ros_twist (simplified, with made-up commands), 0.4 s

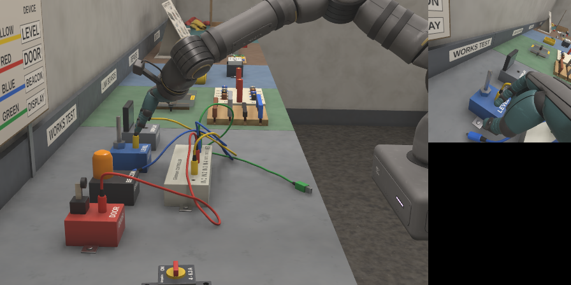R 660 -95 978, 48 6 -88, 14 -99 1, 13, tips 12 21 105, 13 57 105, 5 37 62. Base. Camera 474 1023 1290, 3 -96 -29, -100 -3 1

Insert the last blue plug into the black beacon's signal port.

twist: {linear: {x: -0.002, y: -0.011, z: -0.006}, angular: {x: 0.00, y: 0.06, z: 0.01}}
gripper: {position: 0.013}
thumb: {thumb_x: 0.000, thumb_y: 0.000, thumb_z: 0.000}
index: {index_x: 0.000, index_y: 0.000, index_z: 0.000}
middle: {middle_x: 0.000, middle_y: 0.000, middle_z: 0.000}
cmd_vel: {linear: {x: 0.000, y: 0.000}, angular: {z: 0.000}}
